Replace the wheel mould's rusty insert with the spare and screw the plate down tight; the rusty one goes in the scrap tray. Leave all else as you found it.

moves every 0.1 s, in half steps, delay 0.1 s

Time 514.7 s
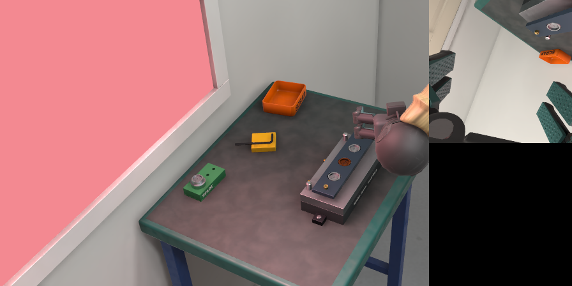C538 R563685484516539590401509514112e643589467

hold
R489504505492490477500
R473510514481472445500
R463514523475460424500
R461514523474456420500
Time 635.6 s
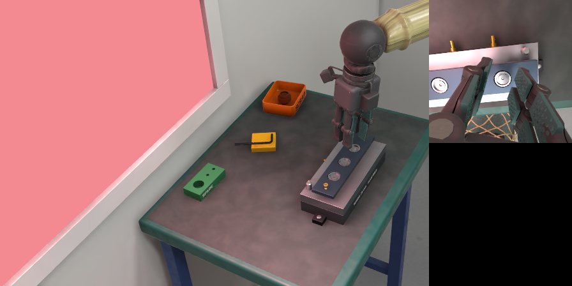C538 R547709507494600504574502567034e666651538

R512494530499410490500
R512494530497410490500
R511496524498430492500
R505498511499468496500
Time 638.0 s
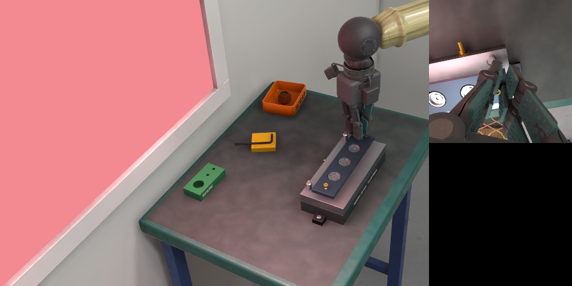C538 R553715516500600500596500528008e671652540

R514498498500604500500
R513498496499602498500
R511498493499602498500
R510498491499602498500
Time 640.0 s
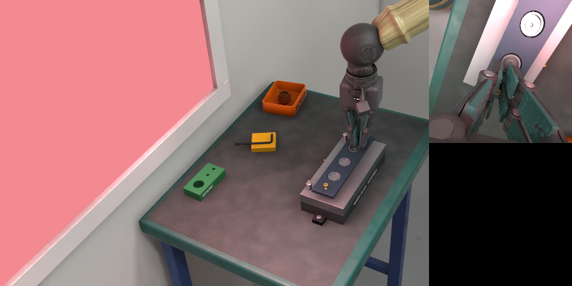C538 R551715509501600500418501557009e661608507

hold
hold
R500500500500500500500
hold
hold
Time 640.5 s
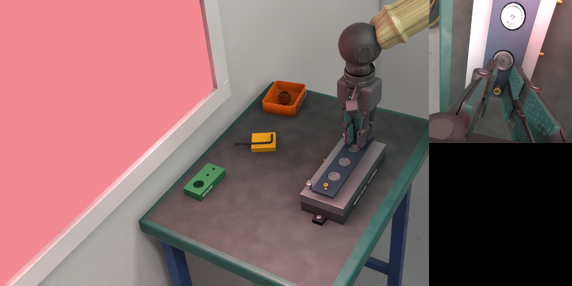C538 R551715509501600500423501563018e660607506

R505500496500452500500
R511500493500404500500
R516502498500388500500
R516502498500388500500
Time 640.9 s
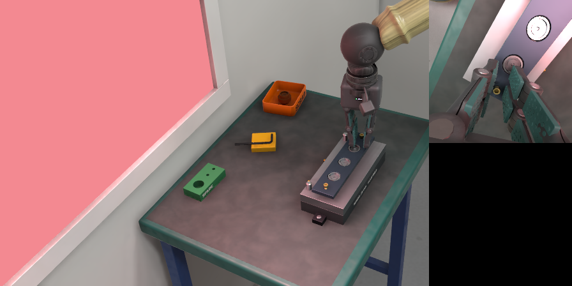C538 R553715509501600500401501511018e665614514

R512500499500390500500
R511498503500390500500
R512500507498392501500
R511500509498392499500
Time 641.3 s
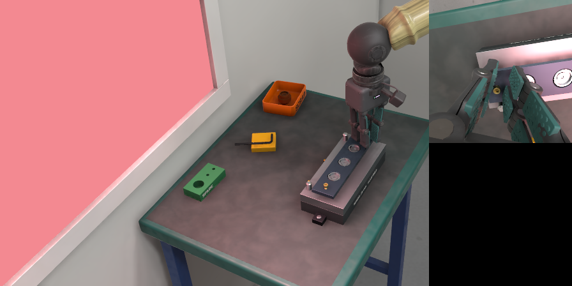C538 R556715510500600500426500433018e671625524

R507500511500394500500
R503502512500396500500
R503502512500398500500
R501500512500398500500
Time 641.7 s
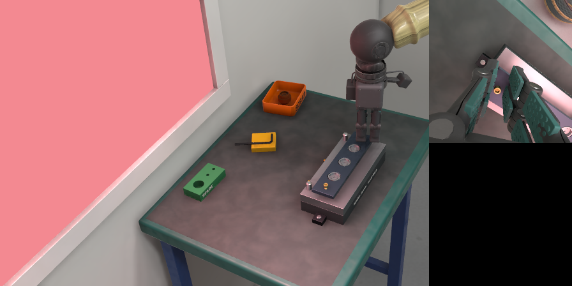C538 R557715512500600500496500400018e674635531

R497500513500398500500
R495500512500398500500
R492500510500398500500
R490500509500396500500
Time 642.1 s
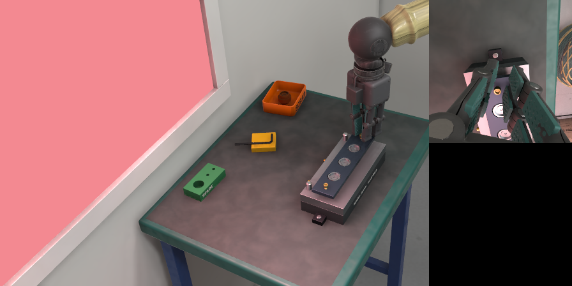C538 R556715515500600500568500426018e674643536

R489500505500396500500
R487500504500398500500
R486500502502398499500
R487500497500398500500
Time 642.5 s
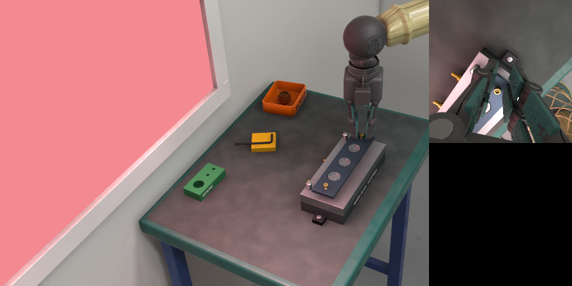C538 R554715516500600500600500496018e672649539

R486500495500398500500
R488500495500398500500
R490500492500396500500
R491500490500398500500e486530508
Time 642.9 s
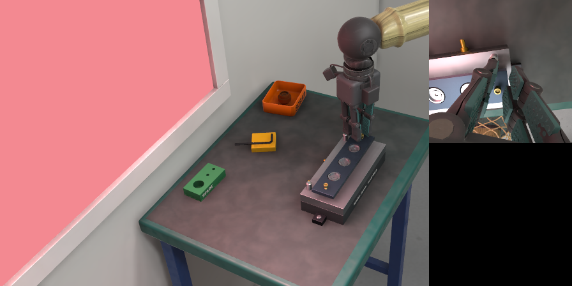C538 R551715515500600500573500568018e669655540

R493500489500398500500
R495502489500410500482
R496500493500450500500
hold
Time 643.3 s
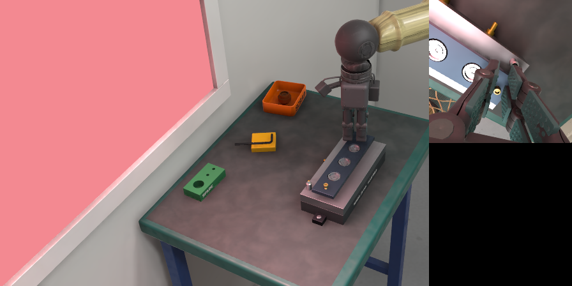C538 R550715513500600500521500598009e667660542

hold
R501498502500514500500
R502498506500552500500
R505498509502588499500
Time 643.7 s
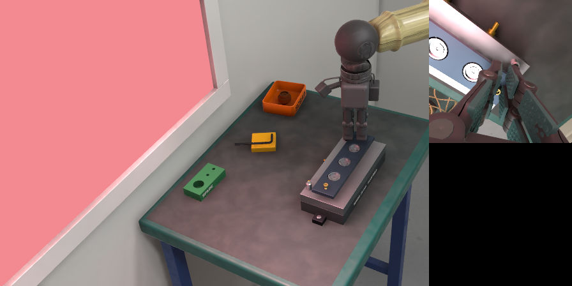C538 R550715514500600500538500593009e668658541

R507498511502600499500
R508498508500602500500
R510498506500602500500
R512498505502602499500e511478493
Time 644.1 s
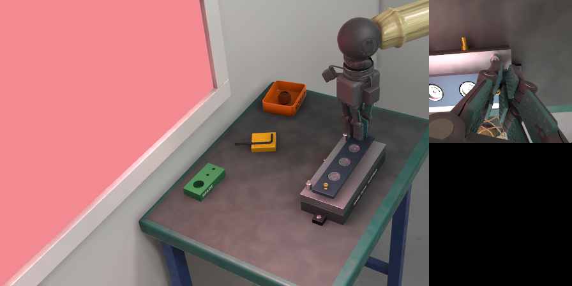C538 R552715516500600500592500540009e670653540

R513498501502602499500
R512498499500604500500
R512498497500602500500
R511498495499602498500
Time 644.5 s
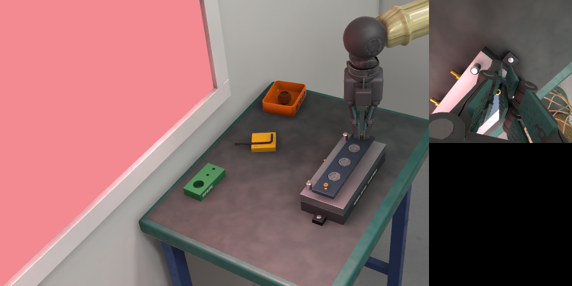C538 R555715516500600501593500464009e673647538

R510498491499604498500
R508498490500604500500
R507498488500602500500
R505498486500602500500
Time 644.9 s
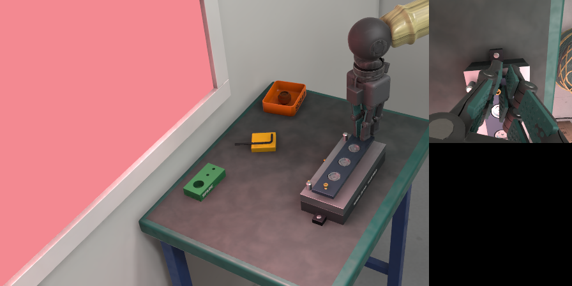C538 R557715514500600500540500408009e674639534

R503498487500602500500
R498498486500602500500
R496498487500602500500
R494498487500604500500e489462474
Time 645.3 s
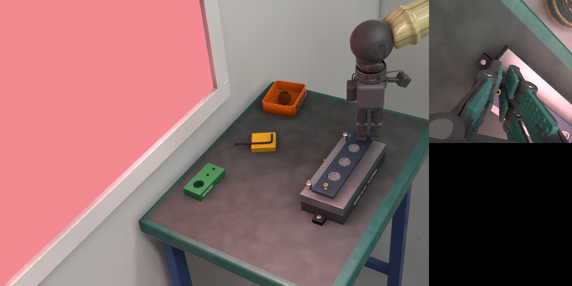C538 R557715511500600500463500407009e673630528

R490498488500606500500
R489498491500608500500
R488498493500608500500
R486498495502608499500
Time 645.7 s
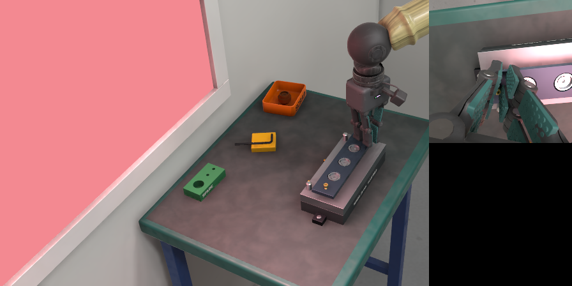C538 R555715509500600500407500464009e669621521

R485498498502608499500
R485498500502612499500
R487498504502612499500
R489498505502592499510
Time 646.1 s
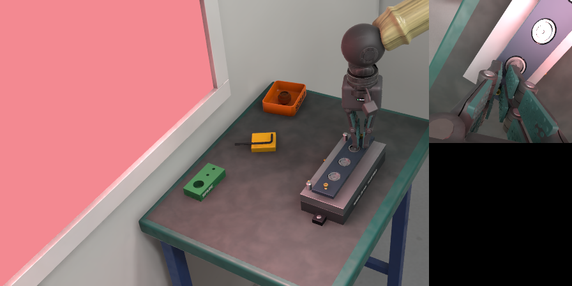C538 R552716509501600499411501546009e662611510

R494498502502546499509
hold
R500498500
hold
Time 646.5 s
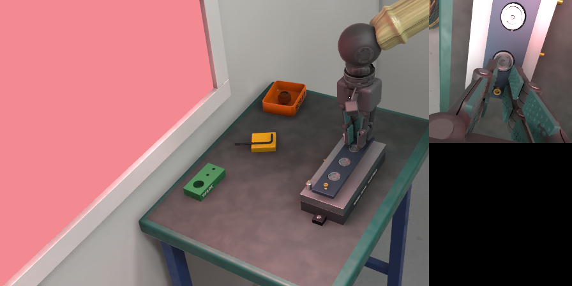C538 R551715509501600500422501563018e660608507

hold
R505500496500452500500
R511500495500404500500
R516502498498390501500
R514500498498388501500
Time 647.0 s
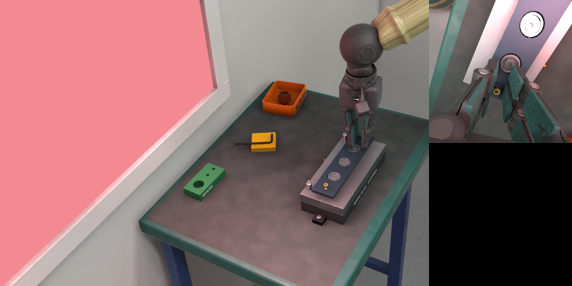C538 R553715509501600500402501522018e665615515

R513500501500388500500
R514500505500388500500
R512500507500390500500
R510500508500394500500
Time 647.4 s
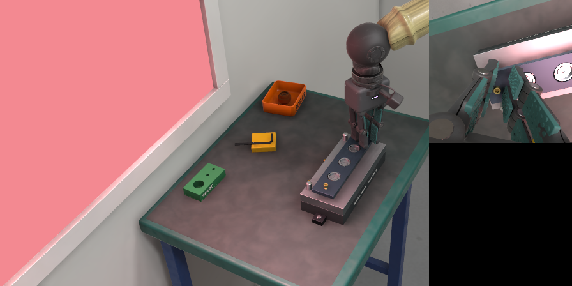C538 R556715509501600501420501440018e671626525

R507502509500396500500
R503500512498398499500
R501500512499398498500
R501502512500398500500
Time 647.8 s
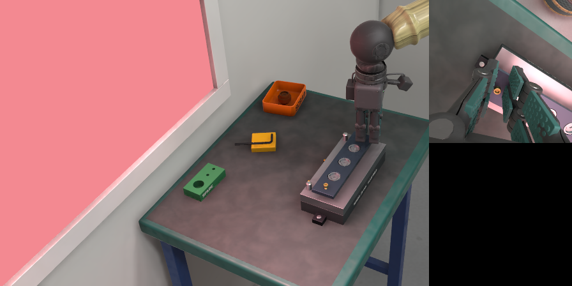C538 R557715512501600500486500401018e674635532

R499500511500398500500
R495500512500400500500
R492500510500400500500
R490500509500400500500
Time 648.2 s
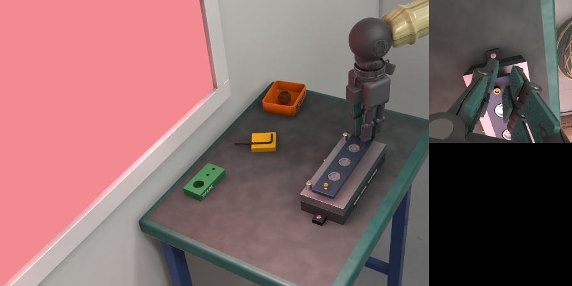C538 R557715515500600500560500420018e674643536

R489500507500398500500
R487500504500398500500
R486500502500398500500
R487500499500398500500
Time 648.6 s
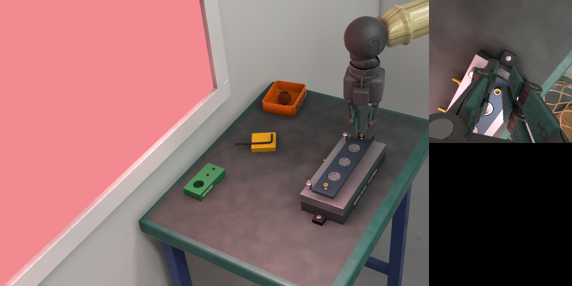C538 R554715516500600500599500485018e672650539

R489500497500398500500
R488500493500398500500e484530509
R487500491500398500500e484530509
R489502491500398500500e488526508
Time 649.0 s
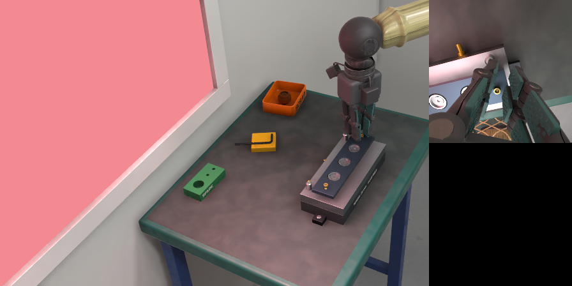C538 R551715515500600500581500559018e669656541

R493500489500396500500e489524507
R495498491500414500482
R496500495500456500500
R499500498
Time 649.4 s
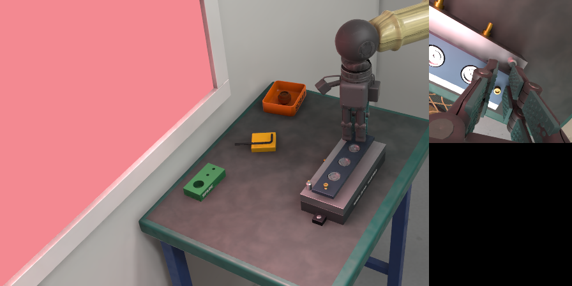C538 R550715514500600500527500596013e667660542

hold
R502500501500520500500
R504500507502562499500
R507500509502594499500
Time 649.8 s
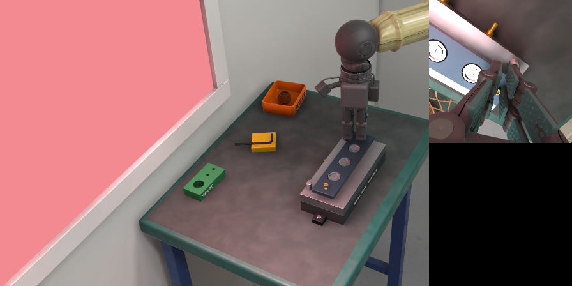C538 R550715514500600500537500593009e668658541

R508500508500604500500
R510500508500604500500
R512500505500602500500
R513500503499602498500
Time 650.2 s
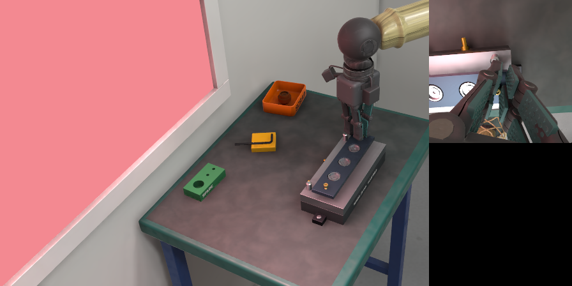C538 R552715516500600500592500540009e671653540

R512500499499602498500e511478493
R512500497501600498500e508478492
R511500495502600499500
R511500493500602500500
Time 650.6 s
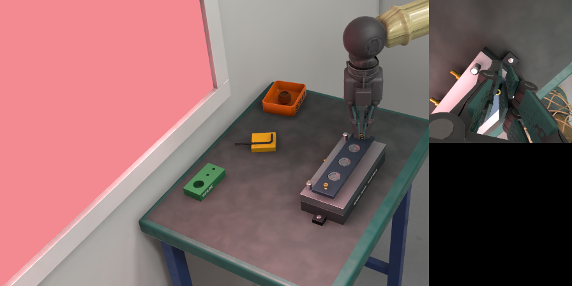C538 R555715516500600500593500464009e673647538

R509500489500602500500
R507500488500602500500
R505500486499602498500
R503500487500602500500
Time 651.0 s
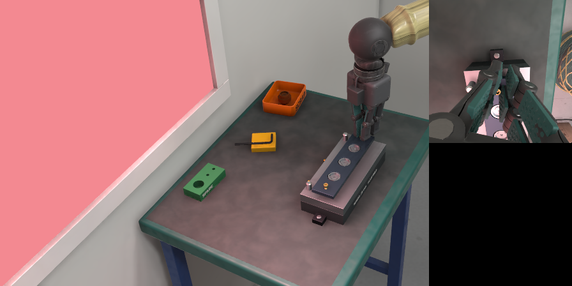C538 R557715514500600501541501409009e674639534

R500500485500600500500
R496500487500600500500
R494500487500602500500
R492500488500604500500
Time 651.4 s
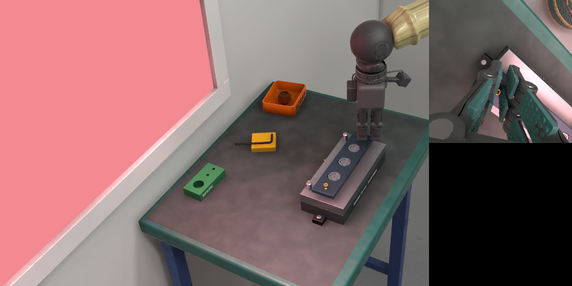C538 R557715511501600501466501406009e673630528

R489500491500606500500
R487500491500606500500
R486500494501606502500
R487500497502608501500
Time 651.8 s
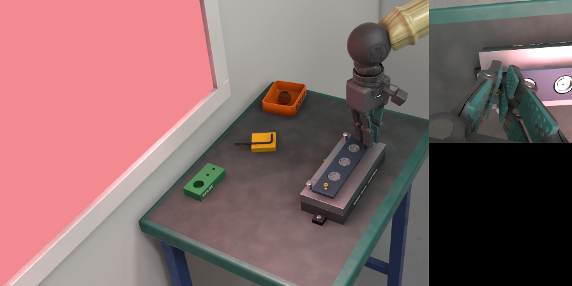C538 R555715509501600500408501460009e668620520

R485500500502610499500
R486500502500610500500
R487500506500610500510
R491500505502578499500
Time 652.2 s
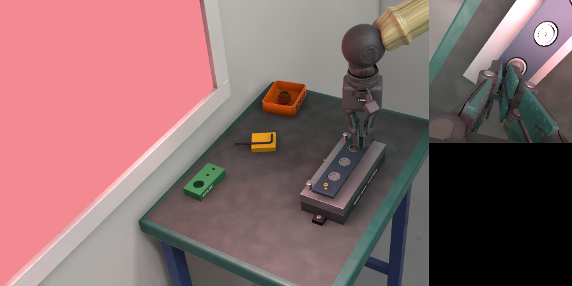C538 R552716509501600499409501542009e662611510

R497500503502532499500
hold
R500498500
hold
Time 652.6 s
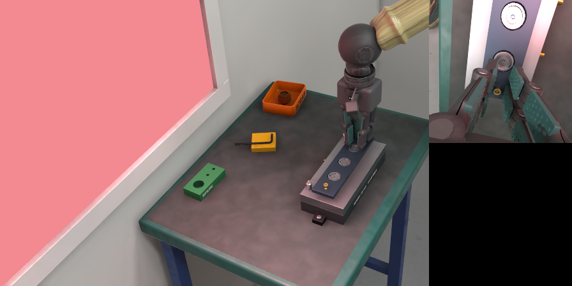C538 R551716510501600500422501563019e661609507

hold
hold
R505500496500454500500
R511500495500406500500
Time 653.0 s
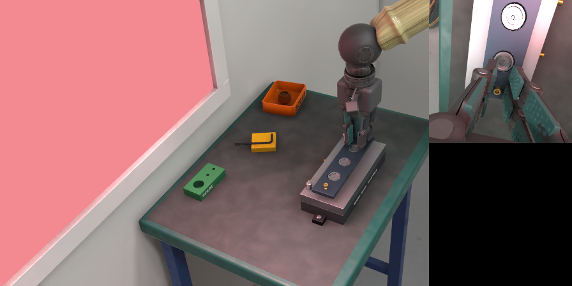C538 R551716509501600500419501559019e662610509

R514502498500390500500
R514500498500390500500
R512498499500390500500
R513500503500390500500
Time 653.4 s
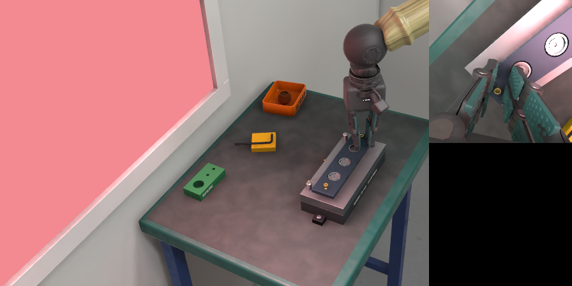C538 R554715509501600501402501480019e668621520

R512502507498392501500
R511502509498394501500
R507500511500394500500
R505500511500396500500
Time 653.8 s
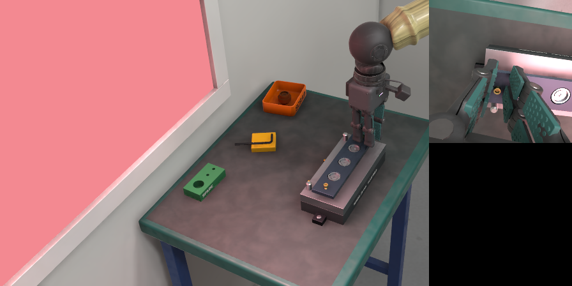C538 R557715510500600500448500414019e673631529

R501500512500398500500
R501500512500400500500
R497500511500398500500
R494500510500400500500
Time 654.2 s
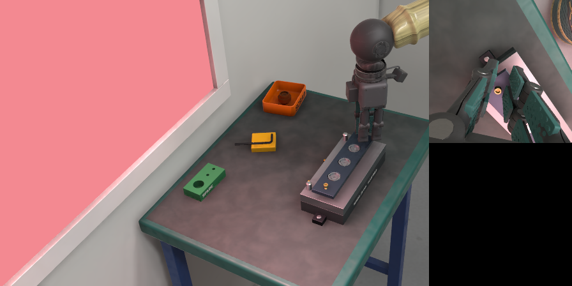C538 R557715513500600500523500403019e675640534

R492502510499400498500
R490500509500400500500
R489500507500400500500
R488500503500400500500
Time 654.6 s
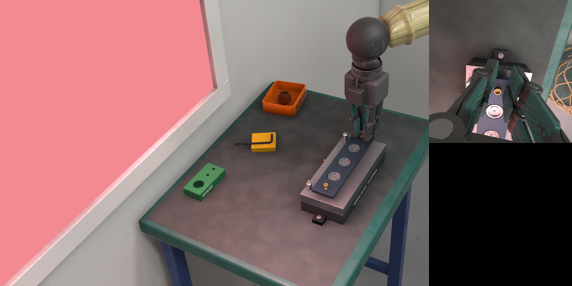C538 R555715516500600500585500447019e673647538

R488500501500400500500e489534513
R487500499500398500500
R487500499500396500500
R486500494500396500500
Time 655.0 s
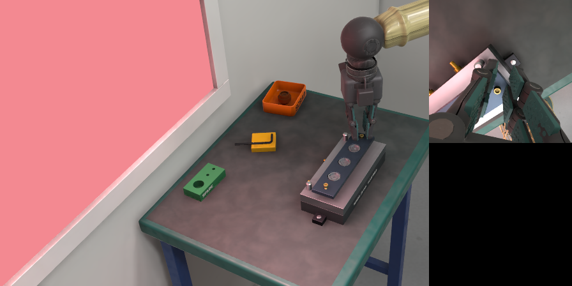C538 R553715516501600500598500521019e670654540

R487502491500394500500
R489500491501394502500
R493500489500396500481
R495498491500428500500
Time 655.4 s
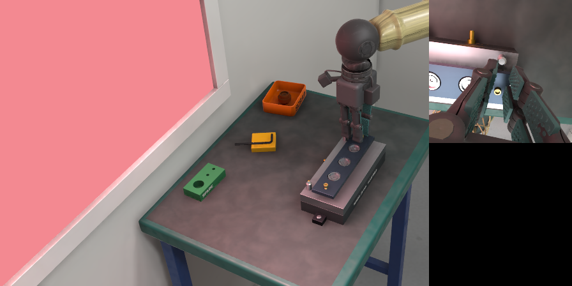C538 R550715514500600500552500585019e668658541

R497500497500470500500
hold
R500500500
R501500504500532500500
